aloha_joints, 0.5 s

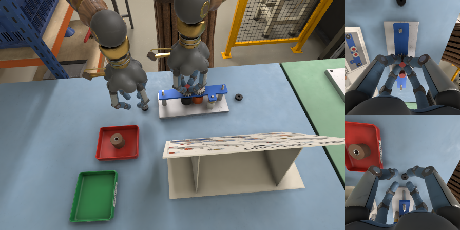R joints 84 42 -110 98 39 -83 -104, 530 -372 79, 0 0 -100, -64 76 0, 38, tips 0 -29 179, 29 0 179, 0 29 179, -29 0 179. L joints -15 25 -41 76 16 -95 92, 539 -174 112, 0 0 -100, -79 -62 0, 16, tips 0 17 178, 17 0 178, -1 -18 178, -18 0 179. Torso joints 662. Base. Camera 961 -308 630, -52 9 -85, 22 97 -3
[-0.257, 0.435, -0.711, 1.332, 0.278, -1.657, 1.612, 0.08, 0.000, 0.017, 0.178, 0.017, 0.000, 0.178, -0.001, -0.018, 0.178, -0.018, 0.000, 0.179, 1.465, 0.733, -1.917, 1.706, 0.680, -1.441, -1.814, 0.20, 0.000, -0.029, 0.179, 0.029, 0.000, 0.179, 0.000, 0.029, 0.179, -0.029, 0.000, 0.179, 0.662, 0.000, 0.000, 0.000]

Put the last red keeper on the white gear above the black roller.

[-0.250, 0.433, -0.709, 1.362, 0.276, -1.684, 1.611, 0.12, 0.000, 0.024, 0.178, 0.024, 0.000, 0.179, -0.001, -0.025, 0.178, -0.025, 0.000, 0.178, 1.463, 0.732, -1.917, 1.704, 0.679, -1.440, -1.814, 0.20, 0.000, -0.029, 0.179, 0.029, 0.000, 0.179, 0.000, 0.029, 0.179, -0.029, 0.000, 0.179, 0.662, 0.000, 0.000, 0.000]
